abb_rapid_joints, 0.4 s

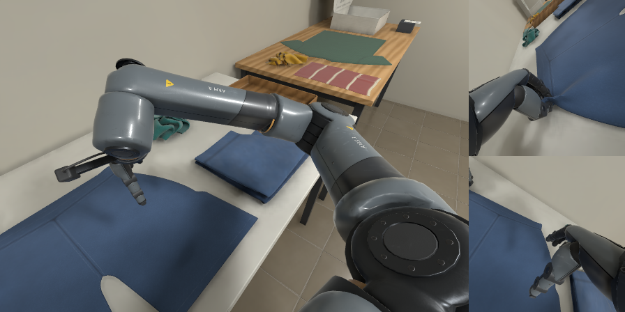R joints 62 52 -43 114 -129 93 -118, 520 -56 942, 0 0 -100, 100 0 0, 96, tips 17 -13 122, 29 106 123, 6 107 125, -18 107 121. L joints 49 69 -50 82 113 -58 -51, 629 305 816, 2 -6 -100, -46 88 -6, 1, tips 17 -42 120, 25 -59 123, 6 -61 123, -14 -60 121. Torso joints 556. Base. Head -35 42. Camera 118 -48 1318, 61 -42 -67, -57 -82 0
T_ROB_R: MoveAbsJ [61.6,52.5,-43.2,114.3,-128.6,93.3,-117.8], vmax, fine, tool0;
T_ROB_R: g_MoveTo 96.0;
T_ROB_R: Set_thumb [16.8,-12.7,121.9];
T_ROB_R: Set_index [29.1,106.0,123.5];
T_ROB_R: Set_middle [5.6,107.0,124.6];
T_ROB_R: Set_ring [-18.0,106.8,121.1];
T_ROB_L: MoveAbsJ [49.5,69.2,-50.0,82.0,112.8,-58.0,-51.4], vmax, fine, tool0;
T_ROB_L: g_MoveTo 1.3;
T_ROB_L: Set_thumb [17.5,-42.3,120.5];
T_ROB_L: Set_index [24.6,-59.1,123.1];
T_ROB_L: Set_middle [5.6,-61.0,123.1];
T_ROB_L: Set_ring [-13.7,-59.9,121.1];
Set_torso [556.4];
Set_base [0.0,0.0,0.0];
Set_head [-35.0,42.1];

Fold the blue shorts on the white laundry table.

T_ROB_R: MoveAbsJ [61.6,52.4,-43.2,114.2,-128.6,93.3,-117.9], vmax, fine, tool0;
T_ROB_L: MoveAbsJ [49.7,68.5,-50.3,81.5,112.3,-57.9,-51.3], vmax, fine, tool0;
T_ROB_L: g_MoveTo 0.0;
T_ROB_L: Set_thumb [21.3,-65.8,108.5];
T_ROB_L: Set_index [23.6,-43.2,117.1];
T_ROB_L: Set_middle [5.6,-53.4,119.9];
T_ROB_L: Set_ring [-13.7,-57.5,121.1];
Set_base [-0.3,0.0,0.0];
Set_head [-34.8,42.1];
